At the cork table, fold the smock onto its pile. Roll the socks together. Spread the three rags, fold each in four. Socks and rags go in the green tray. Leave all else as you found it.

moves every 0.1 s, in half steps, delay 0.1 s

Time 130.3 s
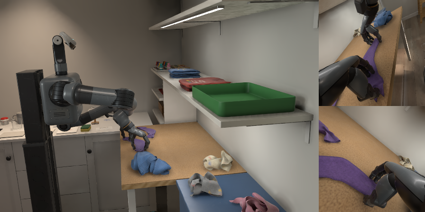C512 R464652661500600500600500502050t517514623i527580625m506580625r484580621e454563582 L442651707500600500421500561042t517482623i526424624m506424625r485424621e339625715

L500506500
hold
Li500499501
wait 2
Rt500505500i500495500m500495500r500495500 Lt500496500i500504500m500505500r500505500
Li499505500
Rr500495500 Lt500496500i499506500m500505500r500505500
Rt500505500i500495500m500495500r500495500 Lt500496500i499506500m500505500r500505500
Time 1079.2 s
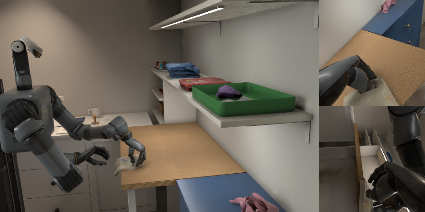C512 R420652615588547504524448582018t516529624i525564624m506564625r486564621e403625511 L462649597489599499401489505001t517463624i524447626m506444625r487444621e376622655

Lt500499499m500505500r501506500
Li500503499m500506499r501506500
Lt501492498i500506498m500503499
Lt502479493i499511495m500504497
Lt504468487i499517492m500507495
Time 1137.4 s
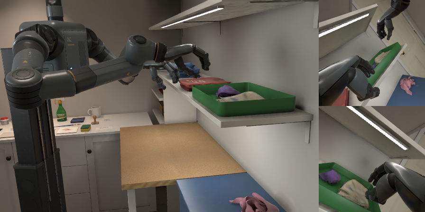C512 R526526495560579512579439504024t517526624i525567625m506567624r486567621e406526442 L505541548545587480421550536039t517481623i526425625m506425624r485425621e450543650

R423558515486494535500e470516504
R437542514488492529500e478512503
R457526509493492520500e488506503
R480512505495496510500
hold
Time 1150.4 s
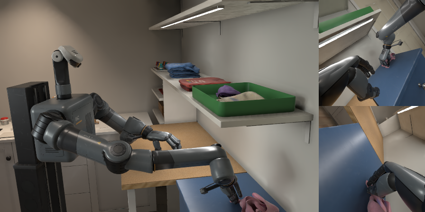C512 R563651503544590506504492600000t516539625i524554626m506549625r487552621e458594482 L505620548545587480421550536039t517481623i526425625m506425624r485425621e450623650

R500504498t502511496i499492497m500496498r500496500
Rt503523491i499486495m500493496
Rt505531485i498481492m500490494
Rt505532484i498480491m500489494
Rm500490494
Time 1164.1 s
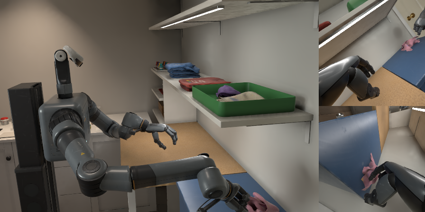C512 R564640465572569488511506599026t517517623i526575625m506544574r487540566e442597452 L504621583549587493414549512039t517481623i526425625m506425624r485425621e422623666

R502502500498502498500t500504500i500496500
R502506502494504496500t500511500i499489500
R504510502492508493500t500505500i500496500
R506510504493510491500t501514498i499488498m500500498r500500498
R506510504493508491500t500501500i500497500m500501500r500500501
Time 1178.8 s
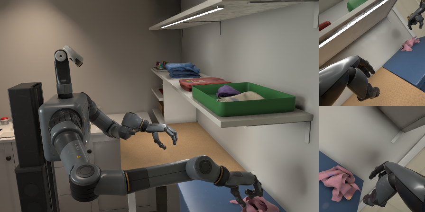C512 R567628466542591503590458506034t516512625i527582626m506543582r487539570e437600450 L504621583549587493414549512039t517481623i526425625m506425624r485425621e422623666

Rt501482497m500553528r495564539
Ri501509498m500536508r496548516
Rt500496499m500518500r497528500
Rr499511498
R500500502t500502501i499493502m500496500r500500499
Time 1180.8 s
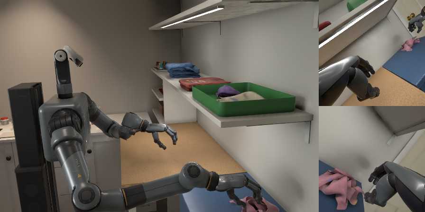C512 R567633471557582494581442490032t517521623i525568624m506571624r485572621e433623463 L504621583549587493414549512039t517481623i526425625m506425624r485425621e422623666

R506516500498506494500
R508514501498504496500t500498500
R508512503500504496500
R508512501500504496500e507512517
R508512501
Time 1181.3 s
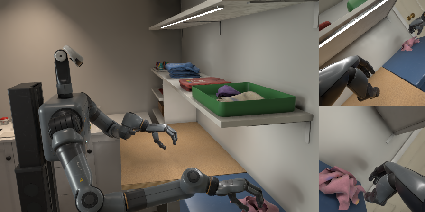C512 R569637471562578489577438486034t517522623i526571625m506572624r485572621e433629471 L504621583549587493414549512039t517481623i526425625m506425624r485425621e422623666

R508510501498502498500
R508508503
R504508500500502498500
R502504500
hold
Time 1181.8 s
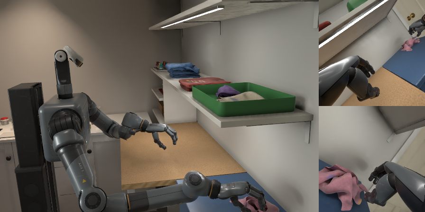C512 R571640471563577487575436485034t517522623i526572625m506572624r485572621e435631474 L504621583549587493414549512039t517481623i526425625m506425624r485425621e422624666

R500500498
hold
R500500500
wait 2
R502502498
R506506498
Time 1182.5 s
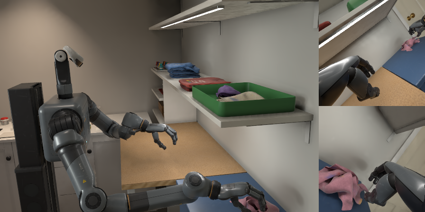C512 R572640471563577487575436485034t517522623i526572625m506572624r485572621e435631475 L504621583549587493414549512039t517481623i526425625m506425624r485425621e422624666

R508510497
R510512497
R512514497
R512512497
R510512495
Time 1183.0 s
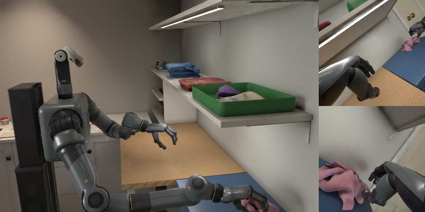C512 R574643470563577487575436485034t517522623i526572625m506572624r485572621e437631477 L504621583549587493414549512039t517481623i526425625m506425624r485425621e422624666

R510512495
R510510497
R506508496
R502504498
hold
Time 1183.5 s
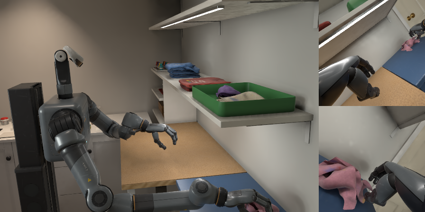C512 R577646469563577487575436485034t517522623i526572625m506572624r485572621e440631479 L504621583549587493414549512039t517481623i526425625m506425624r485425621e422624666

hold
R500498502t500503500i500498500m500498500r500497500
R502496502t500505500i500496500m500496500r500494500
R502496504i500495500
R500496502t500504500i500495500m500496500r501494500
Rt500503500i500495500m500496500r501494500
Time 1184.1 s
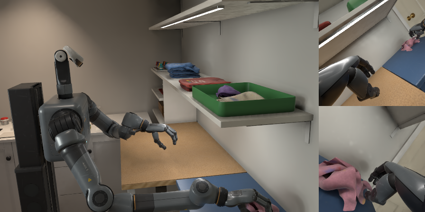C512 R577646469563577487575436485027t517526623i525568625m506569624r486567621e440631479 L504621583549587493414549512039t517481623i526425625m506425624r485425621e422624666

Rt500503500i500495500m500496500r501494500
Rt500503500i500495500m500496500r501494500
Rt500504500i500495500m500496500r501494500
Rt500504500i500495500m500496500r501494500
Rt500504500i500495500m500496500r501494500
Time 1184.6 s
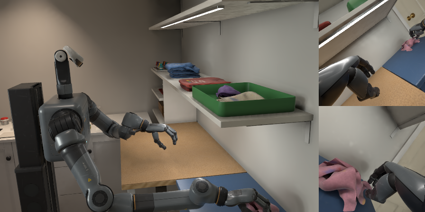C512 R577645470563577487575436485016t517530623i525561625m506563624r486558621e440631479 L504621583549587493414549512039t517481623i526425625m506425624r485425621e422624666

Rt500504500i500495500m500496500r501494499
Rt500504500i500495500m500496500r501494499
R500498502t500504500i499495500m500496500r500495500
Rt500504500i499494500m500495500
Rt500504500i499494499m500495500
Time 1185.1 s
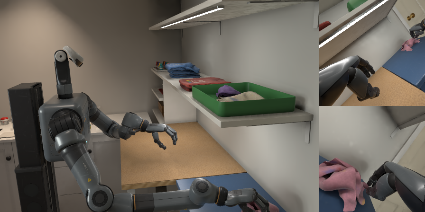C512 R577645470563577487575436485003t517536623i524554625m506557624r487549621e440631479 L504621583549587493414549512039t517481623i526425625m506425624r485425621e422624666

Rt500505500m500495500
Rt500505500m500495500
Rt500506500m500495500
Rt500507500
Rt501509497i500495498m500498499
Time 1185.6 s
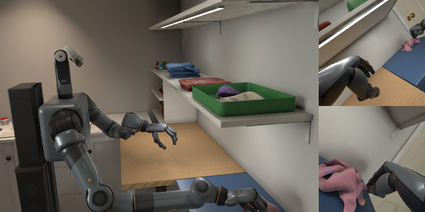C512 R577645470563577487575436485000t516539624i524550625m506550625r487548621e440631479 L504621583549587493414549512039t517481623i526425625m506425624r485425621e422624666

Rt503521492i499488495m500494497
Rt503521491i499487494
Rt502510495i500497498m500502499r499508501
Rt501490499i501514501m500512500r498520502
Rt502484500i502519500m500521499r498519500
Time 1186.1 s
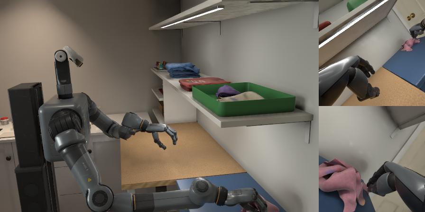C512 R577645470563577487575436485000t515542624i524550625m506550625r487548621e440631479 L504621583549587493414549512039t517481623i526425625m506425624r485425621e422624666

Rt501481501i501516500m500518500r499512499
Rt500486501i501511500r499507498
hold
Rt500497500
Rr500502500
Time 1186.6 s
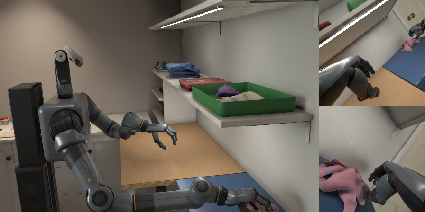C512 R577645470563577487575436485031t517523624i526570625m506571625r485570621e440631479 L504621583549587493414549512039t517481623i526425625m506425624r485425621e422624666

hold
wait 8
R500502500
R500504500500500502500
R500506498500500504500
R502508498500500504500
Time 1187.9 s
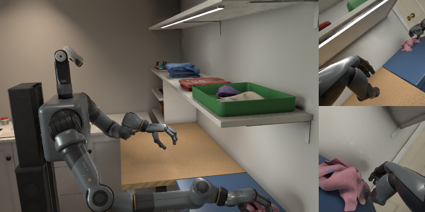C512 R577646470562577487576437485032t517522624i526571625m506571625r485571621e440631479 L504621583549587493414549512039t517481623i526425625m506425624r485425621e422624666

R502510500502500504500
R502508500502500506500
R500508498
R500508498500500504500
R500508500500500504500
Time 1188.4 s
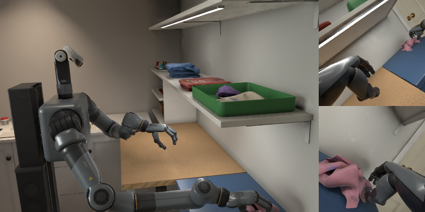C512 R578648469559580488578439484032t517523624i526571625m506571625r485571621e441629478 L504621583549587493414549512039t517481623i526425625m506425624r485425621e422624666

R500498500500500498500
hold
Rt500498500
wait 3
R500500502t500505500i499493500m500495500r500495500
R502500502
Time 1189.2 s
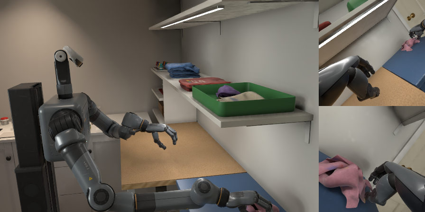C512 R577648469559580488578439484032t517523624i526571625m506571625r485571621e441629478 L504621583549587493414549512039t517481623i526425625m506425624r485425621e422624666

Ri499493499m500495500
Rt500504500i499493499m500495500r500495500
Rt500504500i499494500m500495500
Rt500504500m500495500r500496500
Rt500504500i500495500m500495500r500495500
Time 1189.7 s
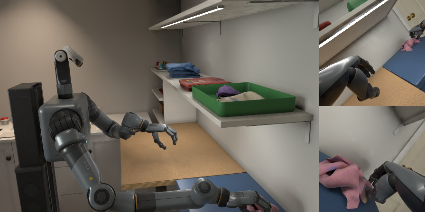C512 R578648470559580488578439484017t517529624i525560625m506563625r486564621e441629478 L504621583549587493414549512039t517481623i526425625m506425624r485425621e422624666

Rt500504500i499494500m500495500
Rt500504500i499494500m500495500r500495500
Rt500505500i500495500m500495500r500495500
Rt500505500i499493499m500495500r500495500
Rt500505500m500495500r500495500
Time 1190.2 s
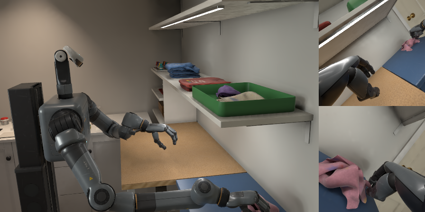C512 R578648470559580488578439484003t517535624i524553625m506556625r486557621e441629478 L504621583549587493414549512039t517481623i526425625m506425624r485425621e422624666

Rt500505500m500494500r500495500
R500502500t500507500m500494500r500495500
R500504500t500504499i500497499m500499499r500495500
R502504500t501516494i499490496m500496497
R502504500t503528488i499483492m500493496
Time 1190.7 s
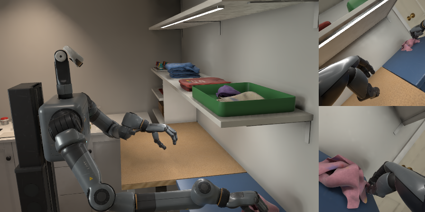C512 R578648470559580488578439484000t517537625i524552625m506548625r487551621e441630478 L504621583549587493414549512039t517481623i526425625m506425624r485425621e422624666

Rt505534484i498479490m500490496r500499500
R500504500m500492496
R502504498
R502504498
R500504500
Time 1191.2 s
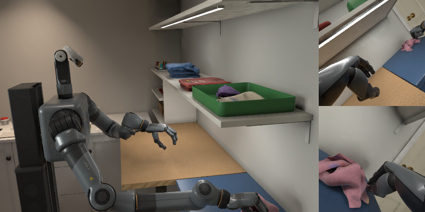C512 R578650469559580488578439484000t516542623i524550625m506547624r487548621e442630479 L504621583549587493414549512039t517481623i526425625m506425624r485425621e422624666

hold
R500500500
hold
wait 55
R498494500
R498488500
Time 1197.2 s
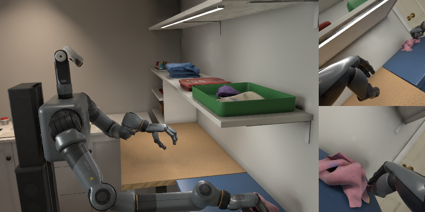C512 R578650469559580488578439484000t515542623i524550625m506547624r487548621e442630480 L504621583549587493414549512039t517481623i526425625m506425624r485425621e422624666

R498482500
R498476502500500502500
R496468504
R496464504
R494464506
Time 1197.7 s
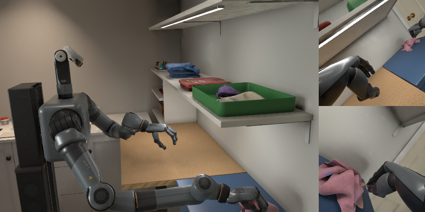C512 R578644470559580488578440484000t515542623i524550625m506547624r487548621e442628476 L504621583549587493414549512039t517481623i526425625m506425624r485425621e422624666

R491464507
R491464507500498498500
R491464509
R489464509500498496500
R487464511
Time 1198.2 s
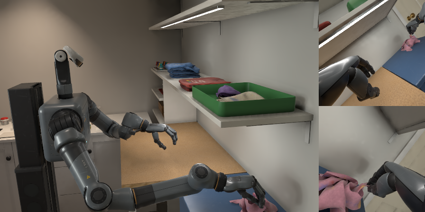C512 R575634472560579488578439485000t515542623i524550625m506547624r487548621e440626472 L504621583549587493414549512039t517481623i526425625m506425624r485425621e422624666

R487466513498498496500
R485466513498498496500
R485468515500498496500
R485470515500498496500e489496487
R485474513498496496500
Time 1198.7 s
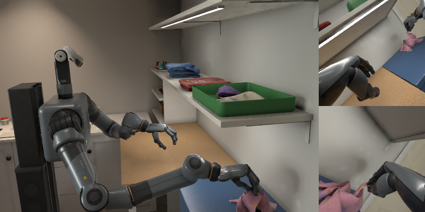C512 R572624476563577489576436487000t515542623i524550625m506547624r487548621e438626470 L504621583549587493414549512039t517481623i526425625m506425624r485425621e422624666

R487478511500496496500
R491484507500498496500
R494488506
hold
R500498502
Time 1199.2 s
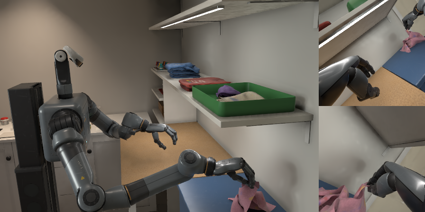C512 R569620478566575490574434489000t515542623i524550625m506547624r487548621e435625468 L504621583549587493414549512039t517481623i526425625m506425624r485425621e422624666

hold
hold
hold
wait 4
R498494502
R496488504500498498500
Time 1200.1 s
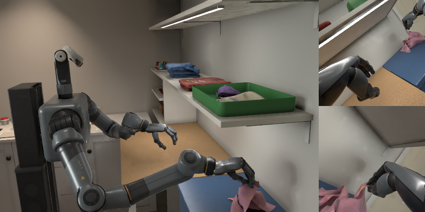C512 R569620479566575490574434489000t515542623i524550625m506547624r487548621e435625468 L504621583549587493414549512039t517481623i526425625m506425624r485425621e422624666

R491482507500498496500
R489476509500498496500
R489470511500498496500
R489466513498496494500
R487464515498496494500
